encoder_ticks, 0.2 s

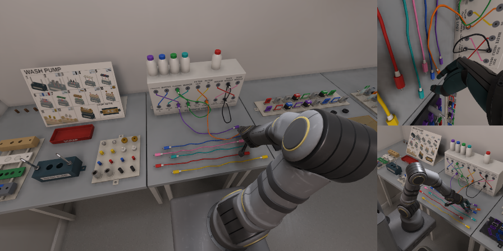R joints 78 13 49 142 29 -16 -94, 384 -211 60, 1 -62 -79, 96 22 -15, 11, tips 12 23 104, 13 56 105, 5 37 62. Torso joints 569. Base. Head -10 51. Camera 14 146 676, 62 -11 -78, -17 -98 0
2937,2192,2604,3658,2381,1864,984,11,12,23,104,13,56,105,5,37,62,569,0,0,2048,1934,2628

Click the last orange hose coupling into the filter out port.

3028,2355,2669,3601,2095,1831,995,11,12,24,105,12,56,105,5,37,63,569,0,0,2048,1934,2627
